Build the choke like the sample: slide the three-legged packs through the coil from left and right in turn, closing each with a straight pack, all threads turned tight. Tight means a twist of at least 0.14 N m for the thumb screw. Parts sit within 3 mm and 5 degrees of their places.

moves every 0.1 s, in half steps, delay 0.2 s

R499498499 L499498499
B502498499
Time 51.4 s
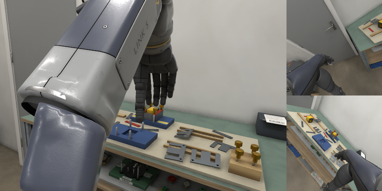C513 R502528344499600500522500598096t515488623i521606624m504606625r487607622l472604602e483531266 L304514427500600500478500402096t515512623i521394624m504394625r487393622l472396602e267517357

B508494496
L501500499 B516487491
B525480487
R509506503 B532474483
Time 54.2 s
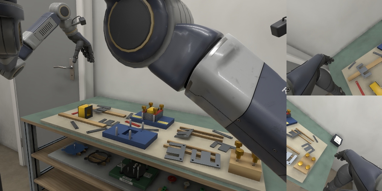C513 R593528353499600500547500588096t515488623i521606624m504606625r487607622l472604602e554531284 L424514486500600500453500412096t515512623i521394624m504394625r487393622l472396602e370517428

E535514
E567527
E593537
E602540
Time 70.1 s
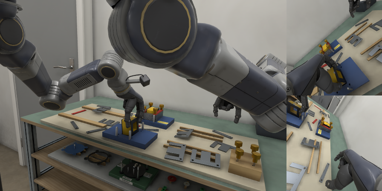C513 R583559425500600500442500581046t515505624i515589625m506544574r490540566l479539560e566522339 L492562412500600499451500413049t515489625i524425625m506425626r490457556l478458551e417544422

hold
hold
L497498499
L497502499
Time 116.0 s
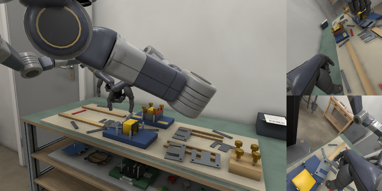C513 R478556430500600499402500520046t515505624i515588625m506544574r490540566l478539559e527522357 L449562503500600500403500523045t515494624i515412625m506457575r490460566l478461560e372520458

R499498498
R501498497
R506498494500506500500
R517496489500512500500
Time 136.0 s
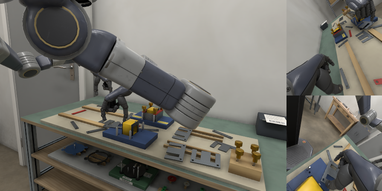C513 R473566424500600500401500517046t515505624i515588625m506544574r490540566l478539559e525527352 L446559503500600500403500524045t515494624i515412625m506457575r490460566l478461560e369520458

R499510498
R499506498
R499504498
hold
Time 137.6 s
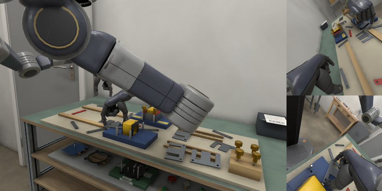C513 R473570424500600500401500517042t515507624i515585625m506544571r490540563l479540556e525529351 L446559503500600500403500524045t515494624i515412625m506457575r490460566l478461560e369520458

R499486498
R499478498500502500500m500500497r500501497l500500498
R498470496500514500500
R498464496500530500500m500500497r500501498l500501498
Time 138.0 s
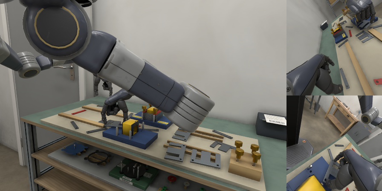C513 R473568424500600500402500518042t515507624i515585625m506544567r490540560l479540554e525529352 L446559503500600500403500524045t515494624i515412625m506457575r490460566l478461560e369520458

R500458496502550499500e509494466
R499454494502564499500e510492459
R499456494500574500500m500501498r500501499l500501499e506494460
R499462494500580500500e503498467
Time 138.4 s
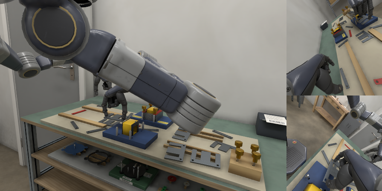C513 R473560423501600500411500545042t515507624i515585625m506544564r490541557l478540552e526528347 L446559503500600500403500524045t515494624i515412625m506457575r490460566l478461560e369520458

R497474495500582500500e500502479
R497482495501584502500r499501499e496508493
R497492495501586502500
R499502494500586500500
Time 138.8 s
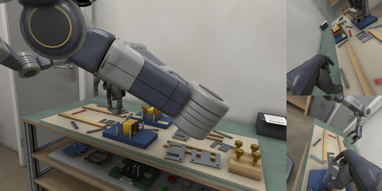C513 R473553422501600500453501588043t515507624i515585625m506545562r490542556l478541551e527527340 L446559503500600500403500524045t515494624i515412625m506457575r490460566l478461560e369520458

R498518496500584500500
R498530496500580500500
R500538496500564500500e471532540
R500542496500548500500e476526524
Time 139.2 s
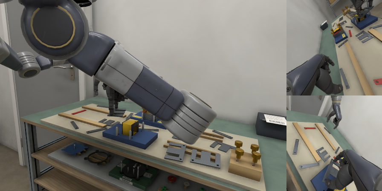C513 R473555422500600500516500599043t515507624i515585625m506545562r490542556l478541551e524532345 L446559503500600500403500524045t515494624i515412625m506457575r490460566l478461560e369520458

R500536496499530498500
R498524496499514498500
hold
R499502498
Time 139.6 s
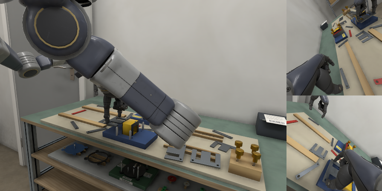C513 R473563421500600500546500589043t515507624i515585625m506545562r490542556l478541551e518539350 L446559503500600500403500524045t515494624i515412625m506457575r490460566l478461560e369520458

R499500498500500500500
hold
hold
R499500498
R499506498
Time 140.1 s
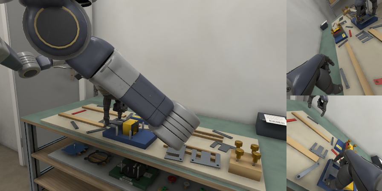C513 R473564421500600500547500588043t515507624i515585625m506545562r490542556l478541551e518539350 L446559503500600500403500524045t515494624i515412625m506457575r490460566l478461560e369520458

R497514499500502500500
R499518498
R505516497501502502500
R511510494
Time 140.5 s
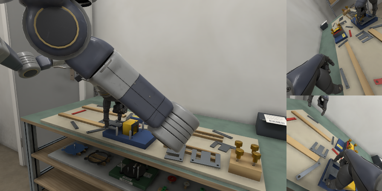C513 R472567421500600500547500588043t515507624i515585625m506545562r490542556l478541551e517540350 L446559503500600500403500524045t515494624i515412625m506457575r490460566l478461560e369520458

R513504491
R512500489
R515500490
R515500490
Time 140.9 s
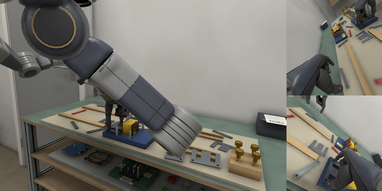C513 R475569420499600500548500588043t515507624i515585625m506545562r490542556l478541551e517541345 L446559503500600500403500524045t515494624i515412625m506457575r490460566l478461560e369520458

R511500492
R506500494r500501500
Rt501516499i501485499m500500503r500500502l500499501
Rt500505500i500496500m500499506r500498506l501499503
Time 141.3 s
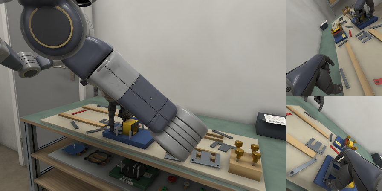C513 R478569418499600500548500588043t515507624i515585625m506545562r490542556l478541551e518540340 L446559503500600500403500524045t515494624i515412625m506457575r490460566l478461560e369520458

R499498498t500498500i500503500m500497509l501498507
Rt500497500i500504500m500499508r500499507l501499504
Rm500501506r500500506
Rr500499503l500500502
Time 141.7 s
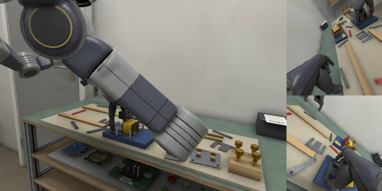C513 R478569418499600500548500588042t515507624i515586625m506542570r490541562l479539556e519540340 L446559503500600500403500524045t515494624i515412625m506457575r490460566l478461560e369520458

Rr500500502
hold
Rl501500502
hold
R499498498
R496496500499500498500
R488498504493500488500 L498504496500502500500
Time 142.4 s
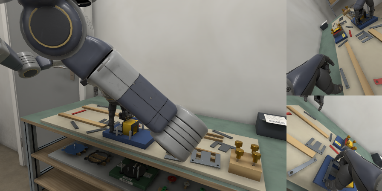C513 R478569418499600500548500588047t515504624i515589625m506544574r490540566l479539560e519540340 L446559503500600500403500524045t515494624i515412625m506457575r490460566l478461560e369520458

R480500509488500477500 L498512496500504500500
R474502511486498474500r500500499e487490595 L497526495500506500500
R474502511486498474500e482488594 L497536495500506500500
R476502510486500474500e472490588 L497542495500506500500
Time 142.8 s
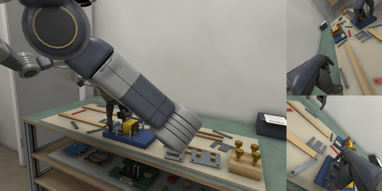C513 R476569419508600495548500588047t515504624i515589625m506544574r490540567l479539560e517540350 L446561503500600500403500526045t515494624i515412625m506457575r490460566l478461560e370520457

R477502508487500475500t500504500i500496500 L499544494
R486500503492498484500t500505500i500495500 L499534494500502500500
R495502498i500495500 L498522496
R501504497t500504500i500496500 L501514497
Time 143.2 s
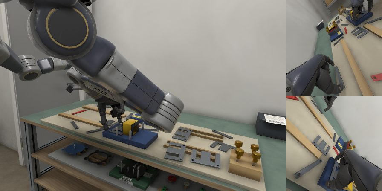C513 R472569422528595485547500588046t515505624i515588625m506544574r490540566l479539560e512537369 L445570502500600499404500530045t515494624i515412625m506457575r490460566l478461560e371523456

Ri500497500 L501510497
R504502495t500509500i500491500m500500498r500500498l500500498 L499506498
R508500494t500502500i500497500m500499500r501500500l500500499 L498504496
R510500493t500499500i500502500r500500501
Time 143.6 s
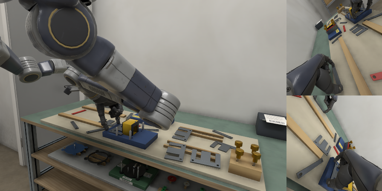C513 R471570422530594483547501588038t515510624i515582625m506544574r490540566l479539560e511537371 L445574502500600499405500530045t515495624i515412625m506457575r490460566l478461560e372525455

R511500494t500497500m500500501r500500501l500500501 Lt500496500i500504500
R512500493 Lt500495500i500505500
R511498492 Lt500495500i500505500
R510498493 Lt500495500i500505500
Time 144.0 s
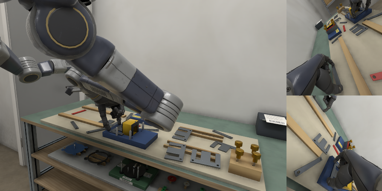C513 R473570421530594484546501589035t515512624i515581625m506543574r490540566l479539559e513537368 L445574502500600500405500530045t515494624i515413625m506457575r490460566l478461560e372525455

R510500493 Lt500495500i500501500
R510500493 Lt500496500i500505500r500500499l501500499
R511498494 Lt501488500i501513500m500500497r500500497l501500498
R512498493 Lt501480499i501520499l501500497
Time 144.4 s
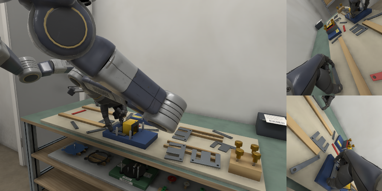C513 R476570419530594484546501589036t515512624i515582625m506544574r490540566l479539560e514537365 L445574502500600500405500530042t515492624i515414625m506457575r490460566l478461560e372525455

R511500492 Lt502478498i502522498m500500497r500500497
R510500493 Lm500500497r500500497l501500497
R510500493 Lm500500497r500500497
R506500494 Lm500500497r500500497l500500498
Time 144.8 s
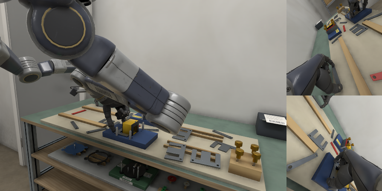C513 R478570418530594484546500589036t515512624i515582625m506544574r490540566l479539560e516536363 L445574502500600500405500530042t515492624i515414625m506457572r490460563l479461557e372525455

R505500497 Lm500500497r500500497l500500498
L497500499
R499500498t500496500i499504500 L497496499m500500497r500499497l500499498
R496498500503500501500t500492500i499508500 L499488498
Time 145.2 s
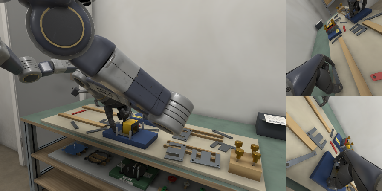C513 R480570417530594484546501589036t515512624i515582625m506544574r490540566l479539560e517536361 L445574502500600500405500530042t515492624i515414626m506457568r491460560l479461554e372525455

R492492502504500503500t500491500i499508500 L498478496m500500497l500499498
R490478503506500511500t500496500i500503500e504496498 L498474496m500499498r499499499l500499499
R492466502510500519500t500500499e509498484 L499474498
R501454497513500525500t500502500i501499500e512502462 L501472497
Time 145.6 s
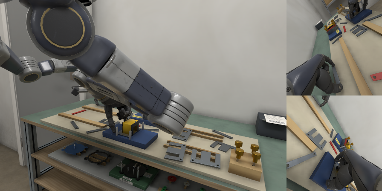C513 R479569418529594485547500589046t515505625i514589626m506544574r490540566l479539560e517536361 L445572502500600499405500530042t515492625i516414626m506456564r491459557l479460552e372524456

R508446494515500528500t500501500e511504449 L500474496r500498499l500499499
R510448493514500526500e509504452 L499480498
R507460492510500519500e505504463 L499488498
R506472494507500512500 L499494498
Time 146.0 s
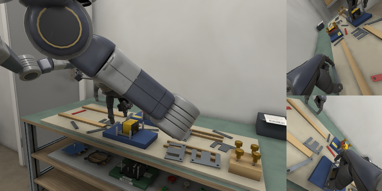C513 R478560418512599494547500588046t515505624i515589626m506544574r490540566l479539560e519536354 L445567502500600499405500530042t515492625i516414626m506456563r490458556l478459551e371523456

R503484496504500507500
R501492497502500504500
hold
hold
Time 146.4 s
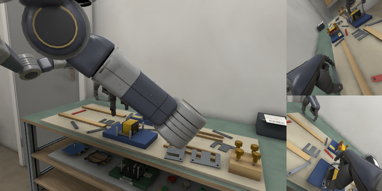C513 R479553417501600500547500589046t515505624i515589626m506544574r490540566l479539560e520537348 L445565502500600499405500530042t515492625i516414626m506456563r490457556l478458551e371522457

hold
R507498496500496500500 L503492489502498499500
R519496492500490500500 L509484479502494499500
R536492483500482500500 L519476463500486500500e480508497
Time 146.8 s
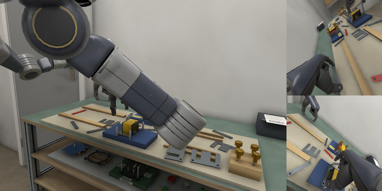C513 R480553417500600500546500589046t515505624i515589626m506544574r490540566l479539560e520537347 L445565502500600500405500530042t515492625i516414626m506456563r490457556l478458551e371522457

R555488475500472500500 L528466446501478502500
R574484469500462500500 L540460427501472502500
R588482465500456500500 L549458413501466502500
R594480464500454500500 L553460408501462502500
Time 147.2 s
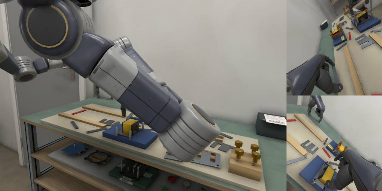C513 R490551414500600499530501595046t515505624i515589626m506544574r490540566l479539560e521536334 L451559493499600501401499517042t515492625i516414626m506456563r490457556l478458551e366524456

R594480464500452500500 L554464406501460502500
R594480464500452500500 L556470405501460502500e529494503
R592480465500452500500 L555476403501460502500e544488506
R592480465500450500500 L555480403501460502500e560488502
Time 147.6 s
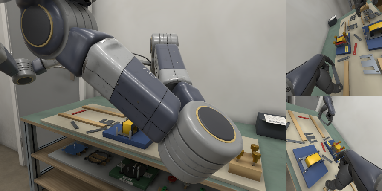C513 R511547406500600499495500600046t515505624i515589626m506544574r490540566l479539560e519530312 L463551472497600502401498488042t515492625i516414626m506456563r490457556l478458551e367527454

R588478465499452498500 L555484403503460501500e578486497
R574480469501458497500 L555490403503460501500e590484491
R558486476502468499500 L555494403503460501500
R539490484500478500500 L553498404503458501500
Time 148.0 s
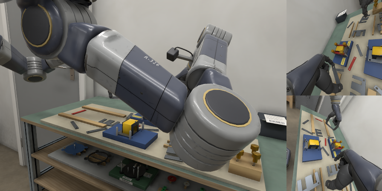C513 R532542398500600500460500592046t515505624i515589626m506544574r490540566l479539560e522523309 L475547451495600503409497459042t515492625i516414626m506456563r490457556l478458551e380524455

R522494490499486498500 L552504402503458501500
R509496495499494498500 L553512404505460502500
L553520404505462502500e606482430
L551532405503462501500e594486421
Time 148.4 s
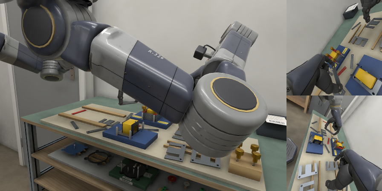C513 R540541395500600500447500585046t515505624i515589626m506544574r490540566l479539560e525520312 L488548429493600504426498433042t515492625i516414626m506456563r490457556l478458551e403521448

L547542414504464500500
L535552434504472500500
L521556455502482499500
L510544476
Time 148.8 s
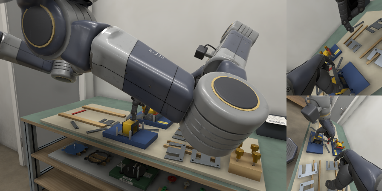C513 R540541395500600500447500585046t515505624i515589626m506544574r490540566l479539560e525519312 L500556410491599505448500415042t516492625i516414626m506456563r490457556l478458551e424519430

L502528492499498498500
L497514499
hold
hold
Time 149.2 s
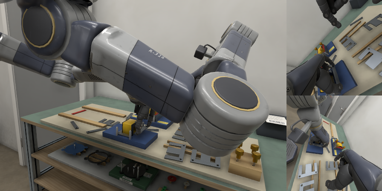C513 R540541395500600500447500585046t515505624i515589626m506544574r490540566l479539560e525519312 L502565406491599505453500412042t516492625i516414626m506456563r490457556l478458551e428522422

hold
hold
hold
R496498500
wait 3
